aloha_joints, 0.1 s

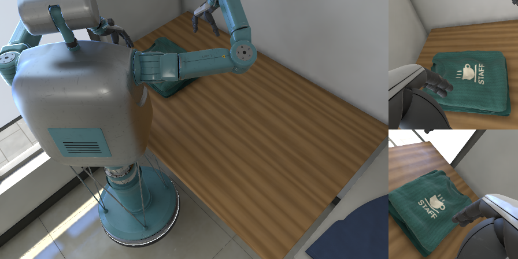R joints 57 79 -23 104 106 -96 -30, 396 -406 1100, -12 -13 -98, 55 81 -17, 96, tips 15 -12 123, 21 101 126, 4 106 125. L joints 97 10 -73 128 72 -94 114, 303 -74 1079, -29 -30 -91, -95 17 25, 96, tips 15 12 123, 21 -105 124, 4 -106 125. Torso joints 303. Base. Camera -694 -447 1888, 59 7 -80, 4 -100 -6
[1.696, 0.178, -1.282, 2.235, 1.262, -1.636, 1.983, 1.00, 0.015, 0.012, 0.123, 0.021, -0.105, 0.124, 0.004, -0.106, 0.125, 0.998, 1.382, -0.402, 1.817, 1.851, -1.676, -0.515, 1.00, 0.015, -0.012, 0.123, 0.021, 0.101, 0.126, 0.004, 0.106, 0.125, 0.303, 0.000, 0.000, 0.000]

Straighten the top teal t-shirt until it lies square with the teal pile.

[1.703, 0.185, -1.275, 2.245, 1.270, -1.640, 1.973, 1.00, 0.015, 0.013, 0.123, 0.021, -0.106, 0.124, 0.004, -0.106, 0.125, 0.973, 1.427, -0.389, 1.835, 1.880, -1.653, -0.513, 1.00, 0.015, -0.012, 0.123, 0.021, 0.105, 0.124, 0.004, 0.107, 0.125, 0.303, 0.000, 0.000, 0.000]
